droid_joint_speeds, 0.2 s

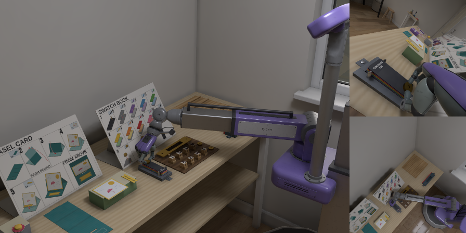R joints -30 93 207 32 -73 -61, 638 454 30, 0 0 -100, 6 100 0, 2, tips 15 31 104, 18 64 104, 7 33 71, -8 29 65, -17 31 57. Torso joints 500. Base. Camera -493 1775 1135, 53 -72 -45, -81 -59 0

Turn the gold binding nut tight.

[-0.14, 0.01, -0.113, -0.65, 0.62, 1.44, 1.00, 0.000, 0.000, 0.000, 0.000, 0.000, 0.000, 0.000, 0.000, 0.000, 0.000, 0.000, 0.000, 0.000, 0.000, 0.000, 0.000, 0.000, 0.000, 0.00]
